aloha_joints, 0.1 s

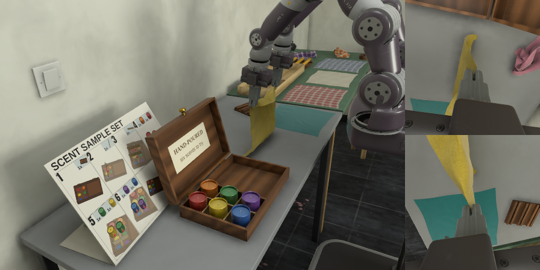R joints -15 23 5 108 -1 38 -75, 455 -89 219, 11 1 -99, 99 1 11, 2. L joints -8 15 16 105 -2 37 100, 452 139 221, 13 0 -99, 99 1 13, 2. Torso joints 718. Base. Camera 10 1146 650, 49 -75 -45, -85 -52 -6
[-0.137, 0.264, 0.271, 1.839, -0.029, 0.639, 1.738, 0.02, -0.257, 0.398, 0.089, 1.881, -0.024, 0.659, -1.311, 0.02, 0.718, 0.000, 0.000, 0.000]

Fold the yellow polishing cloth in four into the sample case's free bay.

[-0.139, 0.275, 0.313, 1.885, -0.007, 0.606, 1.723, 0.01, -0.265, 0.404, 0.132, 1.935, 0.004, 0.617, -1.323, 0.01, 0.718, 0.000, 0.000, 0.000]
